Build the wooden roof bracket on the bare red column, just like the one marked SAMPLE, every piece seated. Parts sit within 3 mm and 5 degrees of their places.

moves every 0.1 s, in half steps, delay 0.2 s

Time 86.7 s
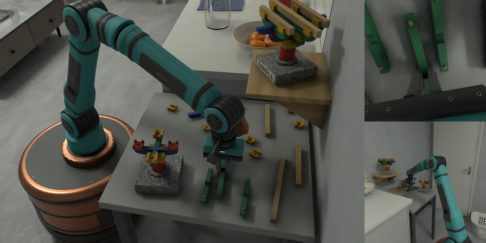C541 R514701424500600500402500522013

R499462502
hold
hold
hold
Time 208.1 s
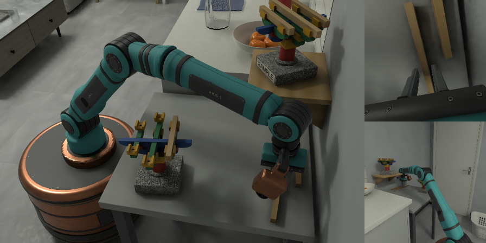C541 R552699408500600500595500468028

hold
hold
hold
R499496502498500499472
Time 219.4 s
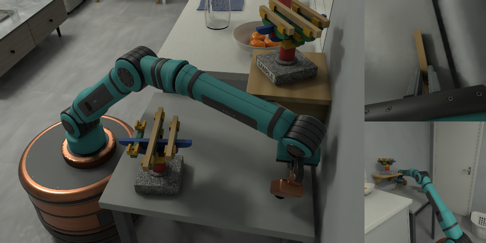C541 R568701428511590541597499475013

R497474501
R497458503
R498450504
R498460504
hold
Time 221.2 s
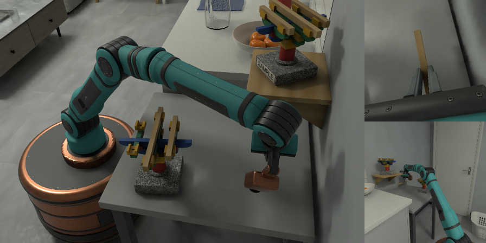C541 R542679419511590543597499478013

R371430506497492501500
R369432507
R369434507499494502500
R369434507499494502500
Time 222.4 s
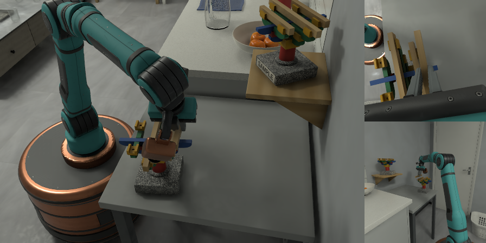C541 R481652422507590542599498487013

R381498508500496500500
R401504508499496502500
R433512504
R462520503
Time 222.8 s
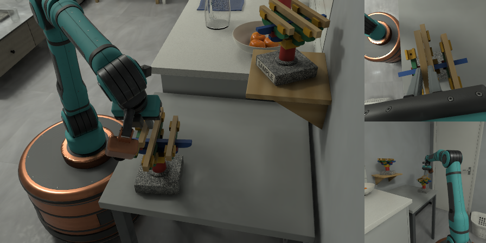C541 R458651424507590543599498489013

R483516504
R492508503
hold
hold
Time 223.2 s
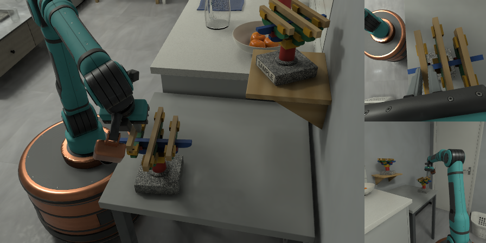C541 R454654424505590543599499490013

hold
R499508502
R499520502
R499526502
R497526501
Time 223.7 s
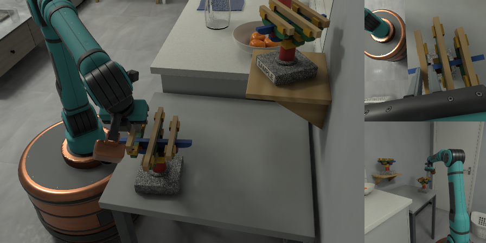C541 R454655424505590542599499490013

R497520501
R497518501
R497512501
R497508501
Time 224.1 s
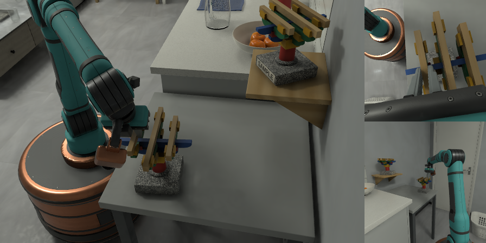C541 R454659424505590543599499490013

hold
hold
hold
hold
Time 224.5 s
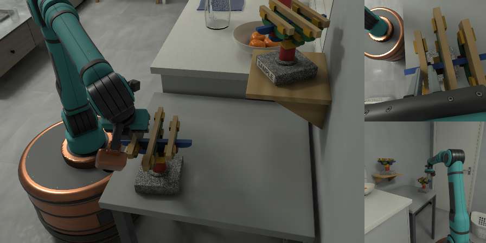C541 R454661424505590543599499490013

R499498502500500500510
hold
hold
R498496504
R498494504
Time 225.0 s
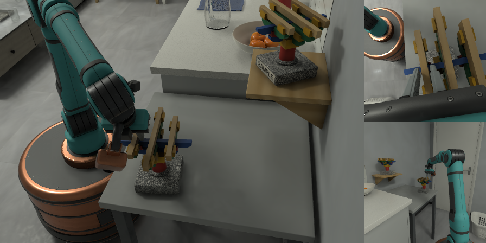C541 R454661424505590543599499490023

R498482504
R497466503
R492446509
R483434521499500497535
R470420540497502497500
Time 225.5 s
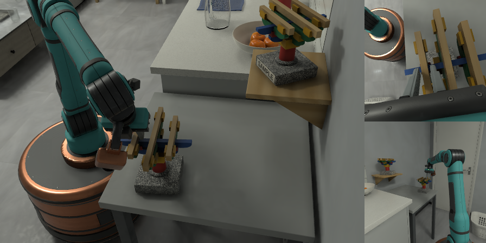C541 R454659424505590543599499490023

R456410557497502497540
R449410563496502498520
R450416561
R462430545502500501500
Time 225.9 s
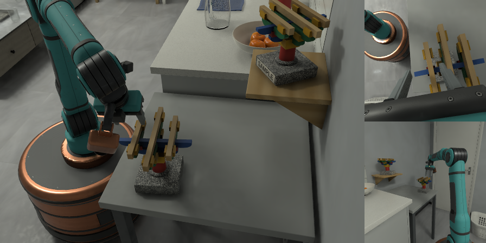C541 R450648429507591542599498489069

R472446530506498502500
R485466515
R492482509
hold
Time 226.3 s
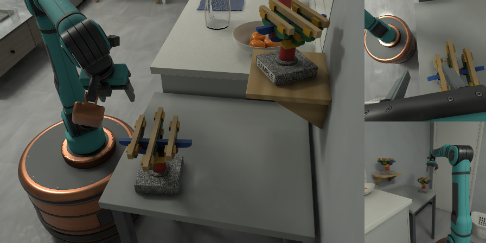C541 R443636437507591541599498489070

hold
hold
hold
R497498501
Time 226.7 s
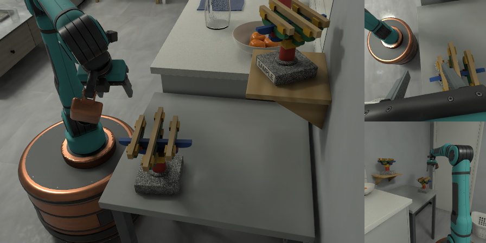C541 R443634438506590543599498490070

hold
hold
hold
hold
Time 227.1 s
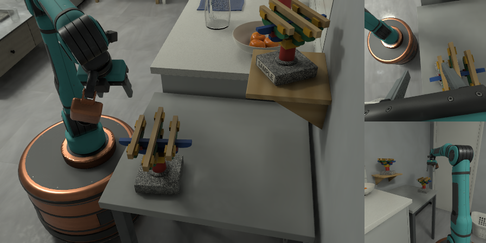C541 R443634438506590543599498490070

hold
hold
hold
hold
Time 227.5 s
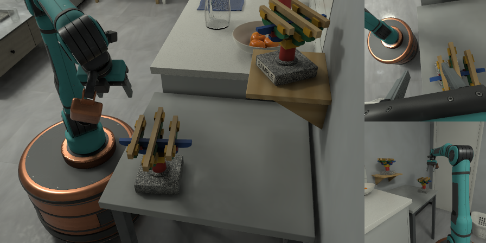C541 R443634438506590543599498490070

done
